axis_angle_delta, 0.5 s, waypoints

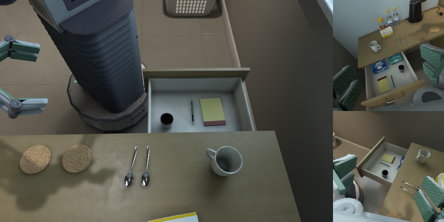R 496 -352 554, 31 76 -57, 86 -48 -17, 112. L 426 195 631, 54 -66 -52, -78 -63 -2, 112. Camera 854 -367 908, -30 35 -89, 73 69 3

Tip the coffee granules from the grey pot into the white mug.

right position: 1.6 3.0 -1.6; rotation: -0.26 0.45 -0.86 7.6
left position: 0.0 0.0 0.0
